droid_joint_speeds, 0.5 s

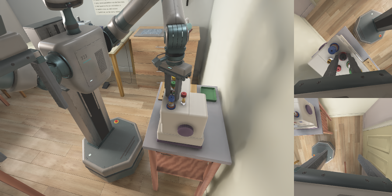R joints -2 123 30 107 -50 102 -149, 404 -447 472, 0 0 -100, 0 -100 0, 128. L joints 130 5 -126 93 -47 64 134, 571 -25 267, 0 0 -100, -94 35 0, 38. Torso joints 623. Base. Camera 710 -507 693, -37 66 -66, 90 43 -7

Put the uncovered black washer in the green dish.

[0.00, 0.00, 0.00, 0.00, 0.00, 0.00, 0.00, 0.00, 0.00, 0.00, 0.00, 0.00, 0.00, 0.00, 0.00, 0.82, 0.000, 0.000, 0.000, 0.000]
